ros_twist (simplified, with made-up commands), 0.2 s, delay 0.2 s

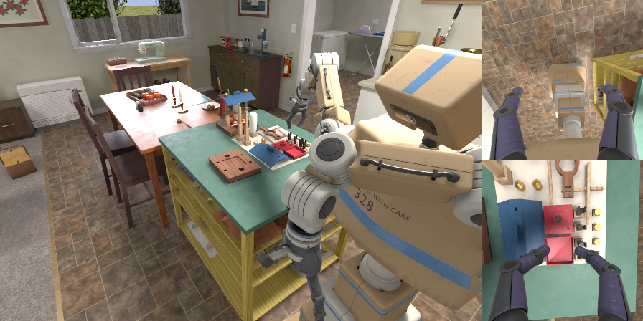R -192 -760 170, 1 -26 -97, -100 -1 0, 40, tips 0 -29 146, 0 28 146. L 405 41 265, 0 0 -100, 0 -100 0, 126, tips 0 75 146, 0 -74 147. Base. Camera 639 277 768, -37 -76 -53, -89 45 -2

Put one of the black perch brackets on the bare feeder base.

right_twist: {linear: {x: -0.001, y: 0.003, z: 0.002}, angular: {x: 0.00, y: 0.00, z: 0.00}}
right_gripper: {position: 0.040}
right_thumb: {thumb_x: 0.000, thumb_y: 0.000, thumb_z: 0.000}
right_index: {index_x: 0.000, index_y: 0.000, index_z: 0.000}
left_twist: {linear: {x: -0.001, y: 0.003, z: 0.000}, angular: {x: 0.00, y: 0.00, z: 0.00}}
left_gripper: {position: 0.126}
left_thumb: {thumb_x: 0.000, thumb_y: 0.000, thumb_z: 0.000}
left_index: {index_x: 0.000, index_y: 0.000, index_z: 0.000}
cmd_vel: {linear: {x: -0.164, y: -0.051}, angular: {z: 0.15}}
